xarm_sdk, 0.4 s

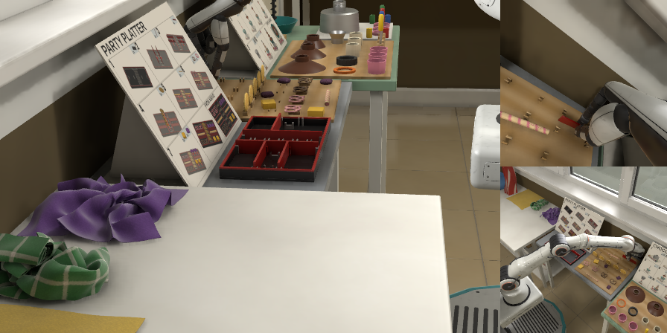R 835 -280 777, 0 0 -100, 100 4 0, 0, tips 21 52 177, 24 71 178, 9 62 92, -14 58 82, -31 59 74. Base. Camera 168 1582 1266, 27 -89 -35, -96 -28 -4
arm.set_servo_cartesian([835.4, -279.6, 777.0, 179.9, 0.0, 92.5])
arm.set_gripper_position(0)
arm.move_thumb(21.4, 52.0, 177.2)
arm.move_index(23.9, 71.3, 177.7)
arm.move_middle(9.1, 62.1, 91.6)
arm.move_ring(-13.7, 58.0, 81.7)
arm.move_little(-30.7, 58.7, 74.2)
base.move(0.0, 0.0, 0.0)

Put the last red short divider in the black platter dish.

arm.set_servo_cartesian([834.0, -279.5, 783.9, 180.0, 0.0, 92.5])
arm.move_thumb(22.5, 67.6, 172.2)
arm.move_index(24.9, 64.3, 174.7)
arm.move_middle(9.1, 63.8, 88.7)
arm.move_ring(-14.3, 61.4, 79.1)
arm.move_little(-30.4, 59.1, 73.0)
base.move(-0.1, 0.0, 0.0)
